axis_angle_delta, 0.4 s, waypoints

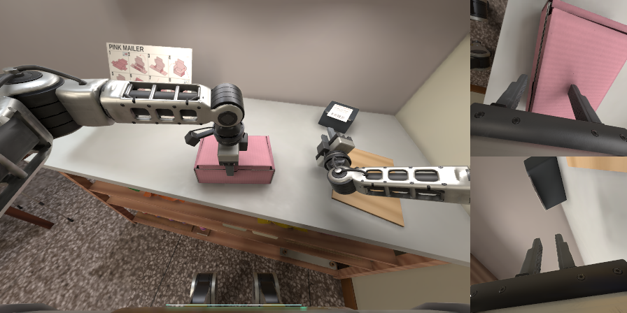R 552 -335 85, 98 -21 -6, -1 21 -98, 23. L 420 13 96, 19 -1 -98, 98 -2 19, 70. Base. Head 0 49. Camera 118 0 457, 66 0 -75, 0 -100 0

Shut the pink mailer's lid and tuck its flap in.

right position: 5.9 -6.3 -0.8; rotation: -0.73 0.02 -0.68 15.5
left position: -0.2 0.0 -1.9; rotation: 0.37 0.93 0.03 0.7; gripper: 7.8
base: 0.0 0.0 0.0
